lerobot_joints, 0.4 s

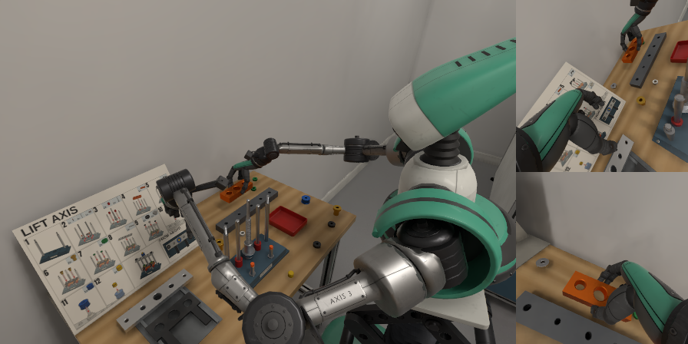R joints 67 37 -59 84 43 -60 61, 666 -141 847, 7 32 -95, 98 -21 0, 44, tips 14 17 124, 24 76 125, 6 77 125, -10 43 56, -22 42 51. L joints 73 48 -47 87 80 -75 -16, 606 217 965, 0 -1 -100, -71 70 0, 75, tips 15 -3 125, 23 -92 126, 6 -93 125, -10 -40 66, -22 -39 60. Torso joints 212. Base. Camera 160 678 1498, 39 -77 -51, -89 -46 1
{"right_j1.pos": 66.6, "right_j2.pos": 37.0, "right_j3.pos": -59.0, "right_j4.pos": 83.9, "right_j5.pos": 43.0, "right_j6.pos": -60.1, "right_j7.pos": 61.4, "right_grip.pos": 46, "right_thumb_x.pos": 13.9, "right_thumb_y.pos": 17.4, "right_thumb_z.pos": 124.2, "right_index_x.pos": 23.7, "right_index_y.pos": 76.4, "right_index_z.pos": 125.4, "right_middle_x.pos": 6.1, "right_middle_y.pos": 76.7, "right_middle_z.pos": 125.2, "right_ring_x.pos": -10.2, "right_ring_y.pos": 42.8, "right_ring_z.pos": 55.6, "right_little_x.pos": -21.8, "right_little_y.pos": 41.7, "right_little_z.pos": 50.9, "left_j1.pos": 72.9, "left_j2.pos": 48.1, "left_j3.pos": -46.5, "left_j4.pos": 86.7, "left_j5.pos": 80.3, "left_j6.pos": -75.1, "left_j7.pos": -15.6, "left_grip.pos": 78, "left_thumb_x.pos": 14.9, "left_thumb_y.pos": -2.7, "left_thumb_z.pos": 124.8, "left_index_x.pos": 23.3, "left_index_y.pos": -91.7, "left_index_z.pos": 126.0, "left_middle_x.pos": 6.1, "left_middle_y.pos": -93.1, "left_middle_z.pos": 125.5, "left_ring_x.pos": -9.7, "left_ring_y.pos": -40.3, "left_ring_z.pos": 66.3, "left_little_x.pos": -21.6, "left_little_y.pos": -38.8, "left_little_z.pos": 59.7, "t1.pos": 211.9, "forward.pos": 0.0, "left.pos": 0.0, "turn_left.pos": 0.0}

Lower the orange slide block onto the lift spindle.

{"right_j1.pos": 74.5, "right_j2.pos": 34.8, "right_j3.pos": -58.3, "right_j4.pos": 95.4, "right_j5.pos": 44.4, "right_j6.pos": -75.8, "right_j7.pos": 69.5, "right_grip.pos": 30, "right_thumb_x.pos": 17.7, "right_thumb_y.pos": 47.4, "right_thumb_z.pos": 116.2, "right_index_x.pos": 22.0, "right_index_y.pos": 62.3, "right_index_z.pos": 122.5, "right_middle_x.pos": 6.1, "right_middle_y.pos": 62.4, "right_middle_z.pos": 121.0, "right_ring_x.pos": -10.5, "right_ring_y.pos": 42.3, "right_ring_z.pos": 55.9, "right_little_x.pos": -21.2, "right_little_y.pos": 41.0, "right_little_z.pos": 51.3, "left_j1.pos": 66.7, "left_j2.pos": 53.0, "left_j3.pos": -40.9, "left_j4.pos": 90.1, "left_j5.pos": 89.9, "left_j6.pos": -72.6, "left_j7.pos": -5.4, "left_grip.pos": 75, "left_thumb_x.pos": 14.9, "left_thumb_y.pos": -4.0, "left_thumb_z.pos": 124.9, "left_index_x.pos": 23.3, "left_index_y.pos": -91.6, "left_index_z.pos": 124.9, "left_middle_x.pos": 6.1, "left_middle_y.pos": -90.1, "left_middle_z.pos": 125.4, "left_ring_x.pos": -9.8, "left_ring_y.pos": -40.3, "left_ring_z.pos": 66.4, "left_little_x.pos": -21.4, "left_little_y.pos": -38.8, "left_little_z.pos": 59.8, "t1.pos": 211.7, "forward.pos": -0.1, "left.pos": 0.0, "turn_left.pos": 0.0}
